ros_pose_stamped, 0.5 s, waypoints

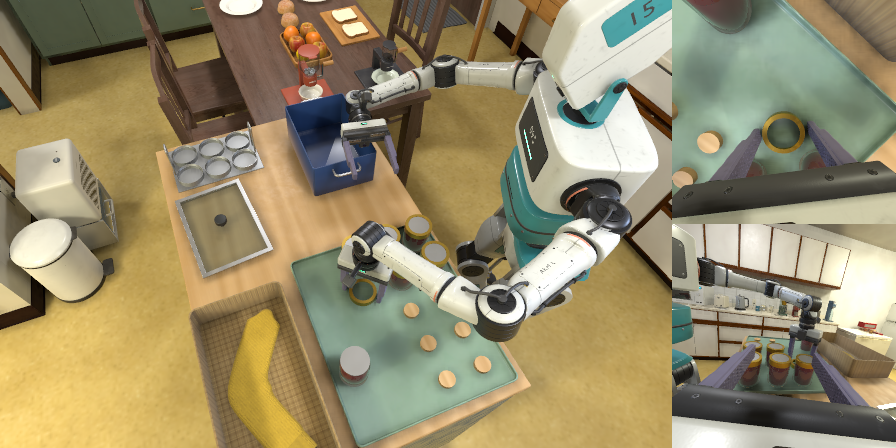R 508 -10 181, -26 96 -9, 96 27 0, 104. L 520 276 20, 0 0 -100, 95 -30 0, 86. Base. Camera 553 795 1068, 4 -57 -82, -100 -8 0
right_pose: {position: {x: 0.5079, y: -0.0097, z: 0.1814}, orientation: {x: -0.448, y: -0.587, z: -0.408, w: 0.537}}
right_gripper: {position: 0.1044}
left_pose: {position: {x: 0.5204, y: 0.2757, z: 0.0196}, orientation: {x: -0.807, y: -0.590, z: 0.000, w: 0.000}}
left_gripper: {position: 0.0863}
base: {forward: 0.0000, left: 0.0000, turn_left: 0.000}

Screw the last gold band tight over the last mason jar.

right_pose: {position: {x: 0.5084, y: -0.0097, z: 0.1811}, orientation: {x: -0.448, y: -0.587, z: -0.409, w: 0.536}}
left_pose: {position: {x: 0.5203, y: 0.2756, z: 0.0277}, orientation: {x: -0.808, y: -0.590, z: -0.001, w: 0.000}}
left_gripper: {position: 0.0673}
